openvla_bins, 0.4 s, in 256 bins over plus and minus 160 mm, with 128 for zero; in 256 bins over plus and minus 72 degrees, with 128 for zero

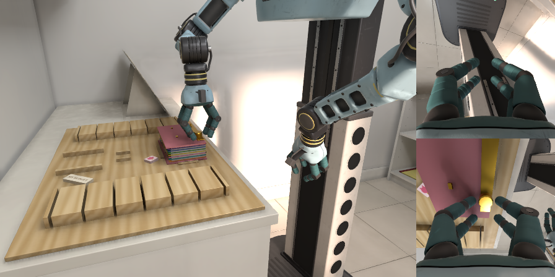R -24 -16 806, 6 96 28, 94 -15 32, 31, tips 19 -23 131, 19 24 131, -19 24 131, -19 -24 131. L 282 92 841, 13 67 73, -63 -51 58, 19, tips 19 18 131, 19 -18 131, -19 -18 131, -19 18 131. Base. Camera 1140, -2 -94 -34

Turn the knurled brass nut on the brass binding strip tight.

130 128 129 128 113 123 70 128 128 128 128 128 128 128 128 128 128 128 128 128 128 128 128 128 128 45 128 128 128 128 128 128 128 128 128 128 128 128 128 128 128
